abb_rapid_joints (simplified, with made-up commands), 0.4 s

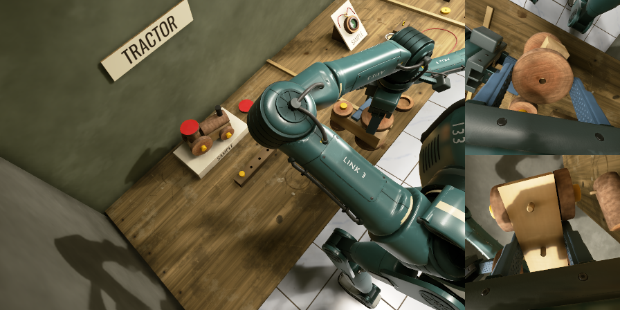R joints 27 54 -57 125 -40 28 1, 318 -11 140, 3 100 -1, -1 -1 -100, 47. L joints 119 13 -95 120 -65 77 -61, 272 -15 204, 0 0 -100, -27 96 0, 74. Torso joints 347. Base. Camera 140 469 827, 45 -24 -86, -68 -72 -16
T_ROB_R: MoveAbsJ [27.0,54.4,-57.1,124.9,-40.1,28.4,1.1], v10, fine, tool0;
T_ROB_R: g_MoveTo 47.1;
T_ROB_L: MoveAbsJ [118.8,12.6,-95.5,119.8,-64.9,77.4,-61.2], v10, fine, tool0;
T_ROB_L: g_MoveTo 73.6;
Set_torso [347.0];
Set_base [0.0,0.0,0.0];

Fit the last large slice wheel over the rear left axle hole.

T_ROB_R: MoveAbsJ [27.0,54.4,-57.0,124.9,-40.0,28.4,1.1], v10, fine, tool0;
T_ROB_R: g_MoveTo 37.0;
T_ROB_L: MoveAbsJ [117.1,11.8,-97.6,121.4,-67.9,75.2,-59.2], v60, fine, tool0;
T_ROB_L: g_MoveTo 63.9;
Set_base [-0.2,0.0,0.0];
